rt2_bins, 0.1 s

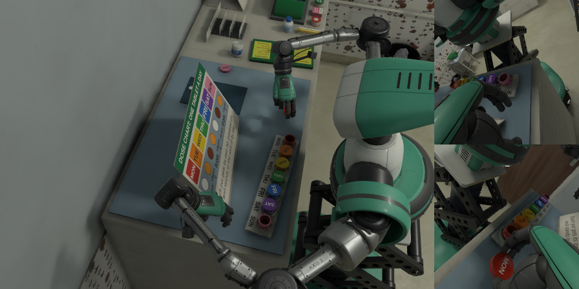R 306 -278 90, -16 -3 -99, -24 97 1, 38, tips 15 20 124, 24 74 125, 6 73 125, -10 43 56, -22 42 51. L 452 250 122, -1 0 -100, 86 51 -1, 50, tips 15 -14 124, 24 -79 125, 6 -79 125, -10 -40 66, -22 -39 59. Base. Camera 335 755 1172, 13 -59 -79, -97 -25 2

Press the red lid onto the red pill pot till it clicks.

0 124 139 130 127 131 142 194 128 128 128 128 128 128 128 128 128 128 128 128 128 128 128 128 128 128 128 128 128 122 128 128 128 128 128 128 128 128 128 128 128 128 128 128 128 128 128 128
